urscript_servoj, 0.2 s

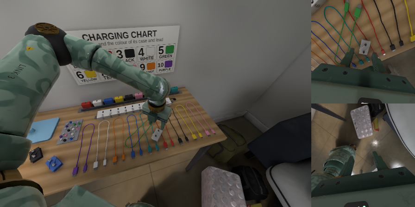R joints 121 107 -95 135 139 -127 73, 304 -439 931, 1 0 -100, 0 -100 0, 56. L joints 122 28 -121 113 118 -76 92, 459 118 846, 0 0 -100, -14 -99 0, 52. Torso joints 223. Base. Camera 194 28 1259, 67 24 -70, 34 -94 0
servoj([2.1167, 1.8758, -1.6654, 2.3631, 2.4278, -2.2118, 1.2826]) # right
rq_move(125) # right
servoj([2.1301, 0.4923, -2.1100, 1.9792, 2.0655, -1.3183, 1.6124]) # left
rq_move(134) # left
set_torso([0.223])
set_base([0.000, 0.000, 0.0000])

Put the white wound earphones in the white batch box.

servoj([2.1114, 0.4792, -2.1179, 1.9883, 2.0321, -1.2994, 1.6362]) # left
